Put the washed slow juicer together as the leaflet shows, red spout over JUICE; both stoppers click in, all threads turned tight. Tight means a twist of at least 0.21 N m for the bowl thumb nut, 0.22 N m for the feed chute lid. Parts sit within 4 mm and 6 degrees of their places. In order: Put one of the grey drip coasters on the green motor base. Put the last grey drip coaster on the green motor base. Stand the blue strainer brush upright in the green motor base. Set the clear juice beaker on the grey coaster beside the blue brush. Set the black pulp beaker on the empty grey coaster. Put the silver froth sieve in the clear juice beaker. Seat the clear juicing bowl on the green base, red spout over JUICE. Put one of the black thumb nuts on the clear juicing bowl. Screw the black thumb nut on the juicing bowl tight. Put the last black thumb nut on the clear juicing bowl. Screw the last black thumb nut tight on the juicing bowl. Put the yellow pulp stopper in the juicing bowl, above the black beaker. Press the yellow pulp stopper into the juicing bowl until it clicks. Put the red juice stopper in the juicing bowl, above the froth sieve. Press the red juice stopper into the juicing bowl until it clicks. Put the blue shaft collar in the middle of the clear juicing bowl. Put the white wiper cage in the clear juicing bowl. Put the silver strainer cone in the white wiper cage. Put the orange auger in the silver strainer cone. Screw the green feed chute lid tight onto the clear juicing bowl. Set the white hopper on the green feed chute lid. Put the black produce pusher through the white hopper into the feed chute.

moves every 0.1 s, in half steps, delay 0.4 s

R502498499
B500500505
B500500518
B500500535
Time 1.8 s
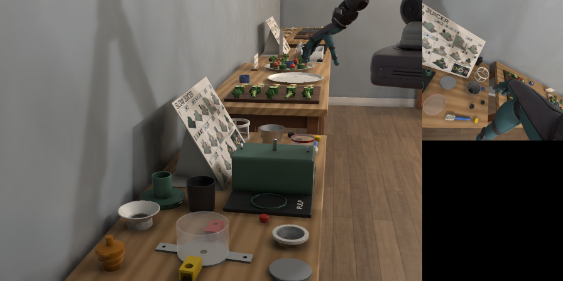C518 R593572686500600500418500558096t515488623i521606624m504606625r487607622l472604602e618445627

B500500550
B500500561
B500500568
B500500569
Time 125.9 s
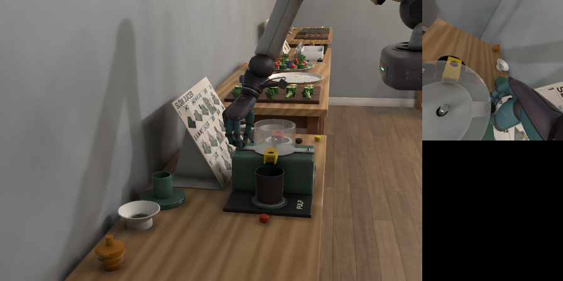C518 R518616605500600500427500432019t514529624i524563625m506564625r491540561l480539556e572484632

Ri497486495
hold
Rr500501499l500501499
Rt506519494i498489497m501490496
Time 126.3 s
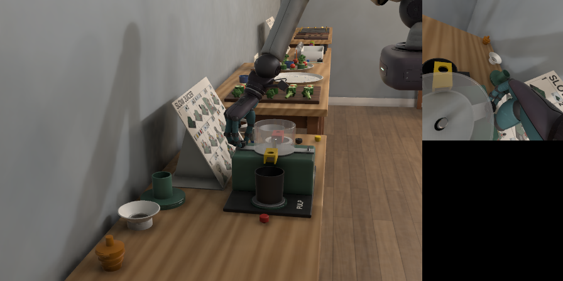C518 R519616605501600500417501444018t512530624i524563625m505564625r491540558l479539553e576486638

Rt502506499i499496499m500497499
Rt500499500i500501500m500501500r500499501l500499501
R500498502t500497500i500503500m499503500
Rt500495500i499505500m500504500
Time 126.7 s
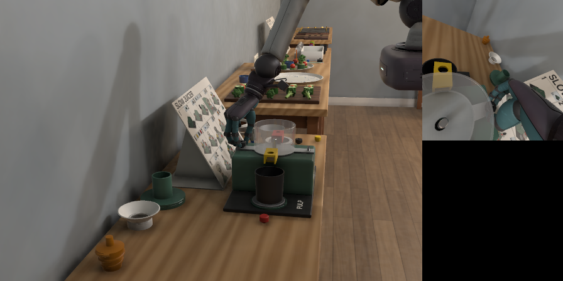C518 R519616605501600500417501444018t513531624i525563625m506565625r490542556l478541551e576486639

Rt501482500i499517499m500517500r500500503l500500502
Rt502483500i500520499m501516500r500500504l501500503
Ri499515499m501511500
Rt502495500i499504500r500501504l500500502
Ri499498500r500501504l500500502
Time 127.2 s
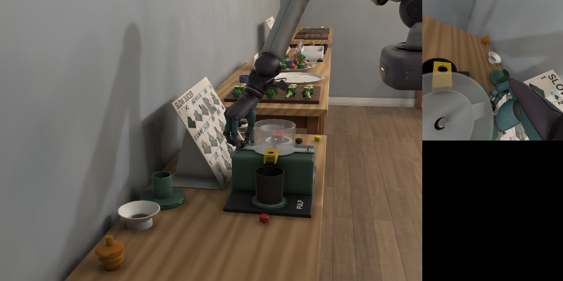C518 R519616606501600500417501445027t512527624i525568626m505569625r490541558l478540553e576486639

R502498500500498500500
R500500500498488498500r500500502l500500502
R500500500494478496500r500499501
R500500500492468492500r500499501l500500502
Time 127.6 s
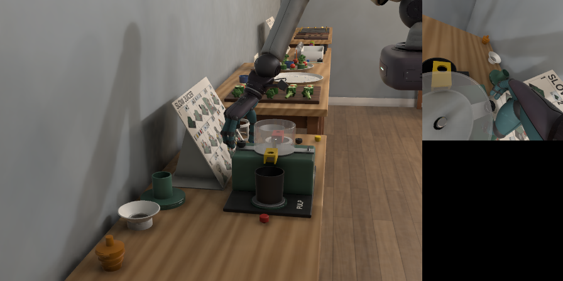C518 R518616606501600500417501444058t515511624i524585625m506583625r490541562l478540556e576486639

R502500500490460490500r500499501
R502500500490454488500
R502500502490452486500l501499501
R488498498492458488500
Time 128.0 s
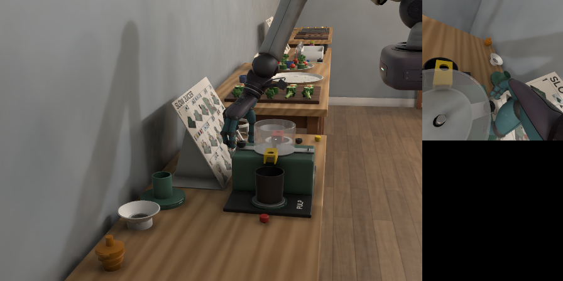C518 R518616606501600499421500439057t515511624i523583625m506583625r490541565l478540558e574485636

R454494491494474492500
R441494482
R457494475
R491496478
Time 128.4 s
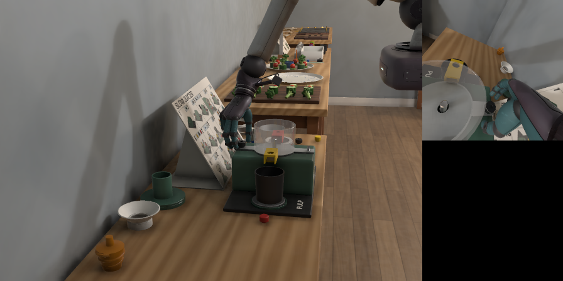C518 R518617605508599494438500421057t515511624i523583625m506583625r490540566l478539560e567486626

R518498489500500500500
R530498497
R536500495
R536500487t504500501
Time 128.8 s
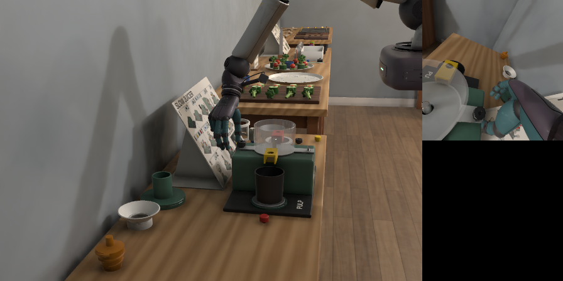C518 R511616603512599493445500416057t515511624i523583625m506583625r490540566l479539560e562491619

R529498477
R521498475t504503501e506492504
R521498483
R520498507t502504500
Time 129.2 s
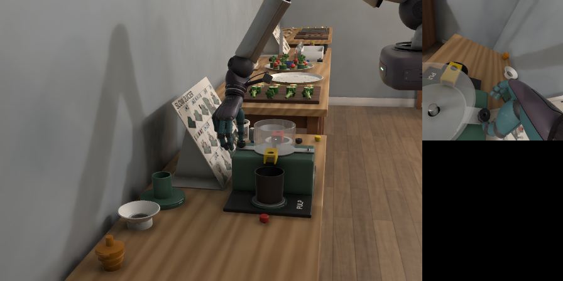C518 R515616602512599493445500416058t512510624i523583625m506583625r490540566l479539560e563489619

R509498538t501504500
R484498549t499501499
R447500532t498499499
R436500504t498499500
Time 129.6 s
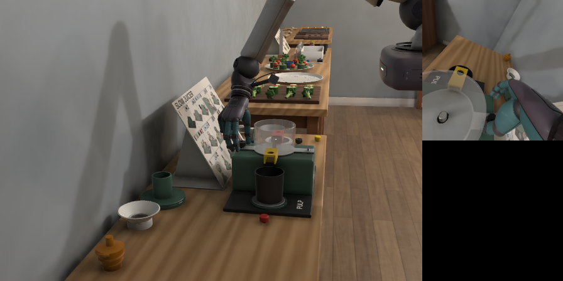C518 R518616598512599493445500416057t516510625i523583625m506583625r490540566l479539560e564487620

R457500483t499499500
R491498480
R518498489
R530496495e510488512
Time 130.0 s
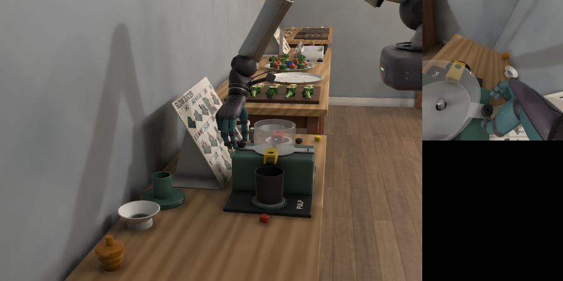C518 R515616604512599492445500416056t516512624i523583625m506583625r490540566l479539560e564488621

R536498495
R536500487t504500500
R529500477t507500501
R523498475
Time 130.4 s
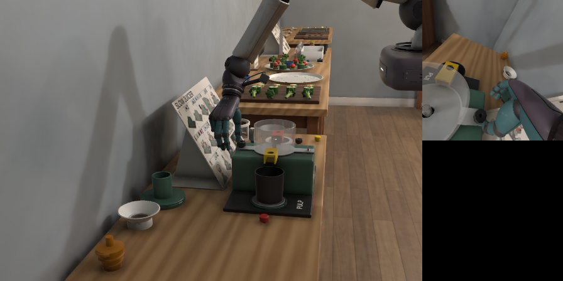C518 R512616602512599493445500416056t513511624i523583625m506583625r490540566l479539560e562490619

R523498483t506503501
R520498507t503504500
R509498540t501503500
R500500554t498501499
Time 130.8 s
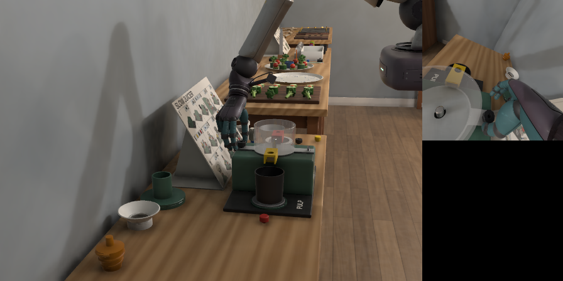C518 R517616600512599493445500416060t514508624i523583625m506583625r490540566l479539560e564488620

R497500544t497500500
hold
Rt499499500
hold
